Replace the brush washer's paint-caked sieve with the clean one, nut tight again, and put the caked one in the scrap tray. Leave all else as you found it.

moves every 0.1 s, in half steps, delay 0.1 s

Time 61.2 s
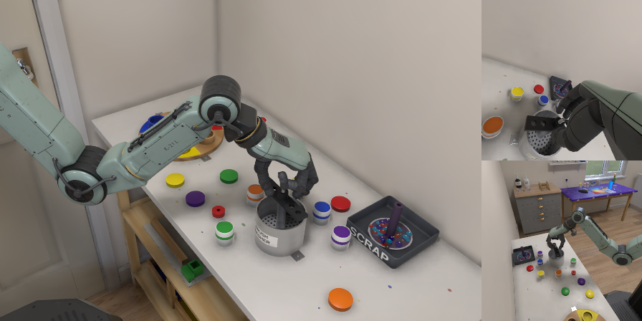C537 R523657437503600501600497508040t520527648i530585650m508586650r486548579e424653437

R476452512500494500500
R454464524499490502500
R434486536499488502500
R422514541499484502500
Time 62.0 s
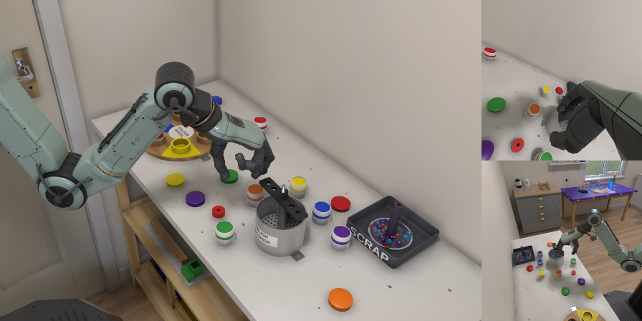C537 R497661450501600500595499530044t520525648i530588650m508587650r486548579e406662440

R451584526501482502500
R464584517499484502500
R476576512499488502500
R488556507502492501500
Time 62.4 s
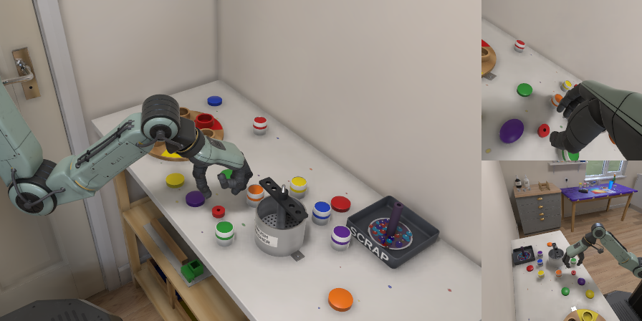C537 R489679454500600500591500541044t520525648i530588650m508587650r486548579e390667441

R495538503502494501500
R498522499500498500500
R500514500
hold
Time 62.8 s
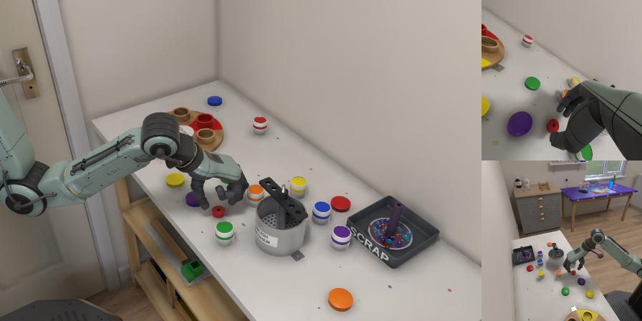C537 R488685454500600500590500543044t520525648i530588650m508587650r486548579e387667441

R500502500
hold
hold
R500510500
R500522500
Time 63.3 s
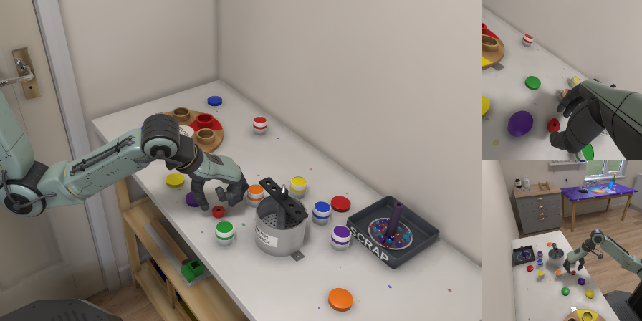C537 R488686454500600500590500543044t520525648i530588650m508587650r486548579e386667441

R500526500
R498524499t500501500i500499500m500498500
R498518499t500505500i500496500m500495500
R500510500t500508500i500492500m500491500
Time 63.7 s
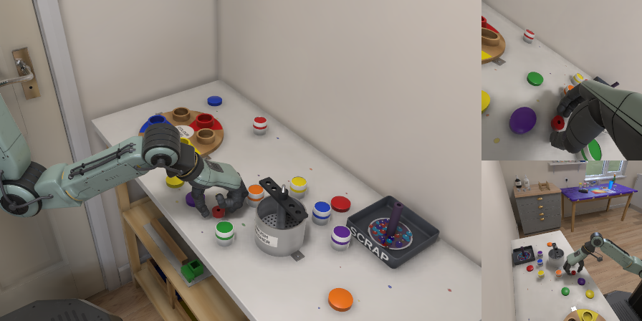C537 R488691454500600500590500543041t520526648i530587650m508586650r486548579e384668442

R500504500t500511500i500490500m500489500
Rt500510500i500489500m500489500
R500500500t500509500i500489500
Rt500501500i500500499m500499499
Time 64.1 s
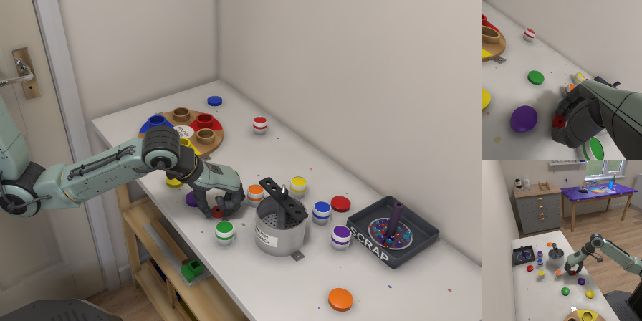C537 R488692454500600500590500543024t520533649i531577651m508576651r486548579e384668442

R500500500t501509497i499498498m500497497r500501498
R500488500t502517494i499495497m500494496r500500496
R500472500t502518494i499493498m500492496
R504448499500502500500t501518495i499491498m499490497r500500497
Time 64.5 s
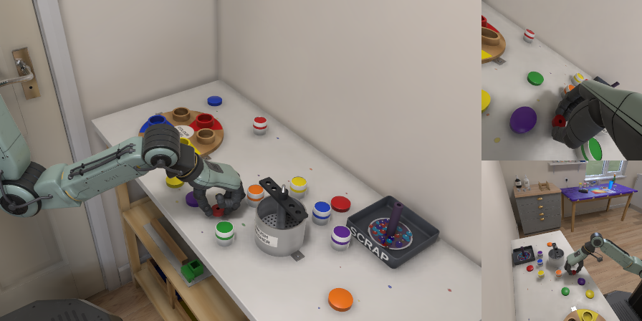C537 R488689454500600500590500543022t520536648i531578650m508576649r486548576e385668442

R507430496500506500500t501517496r500500497
R519416491500508500500i499490498r500500497
R529412485499508502500t501517495r500501497
R541416478499510502500r500501497
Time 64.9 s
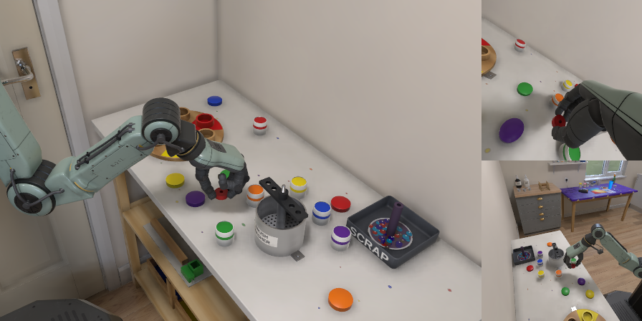C537 R492671452500600500592500538022t520535648i531577650m507575650r486549572e397665441

R553422473500512500500
R562430470500512500500i498491497r500501497
R567438467500512500500
R572446464500512500500
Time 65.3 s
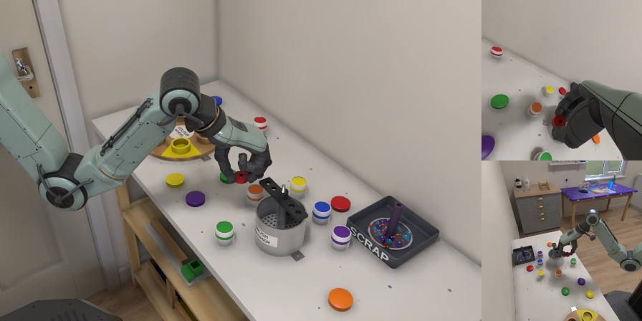C537 R505656446500600500596500529022t520535648i531577650m507575650r486550569e416657438

R573454462500510500500r500502498
R566468464500508500500
R556480470499506498500
R541494480499504498500
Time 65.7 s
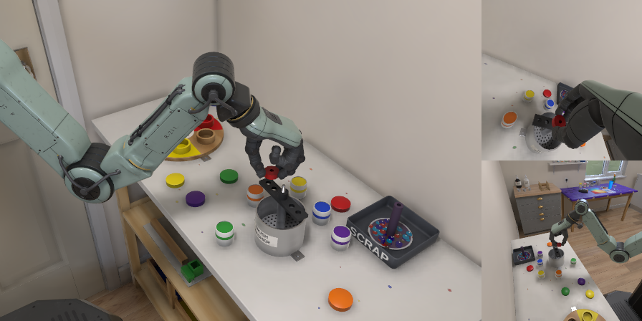C537 R520648438499600500597501523022t520535648i531577650m507575650r486552567e430649435

R524506488
R510512494
R502510499
R500508500
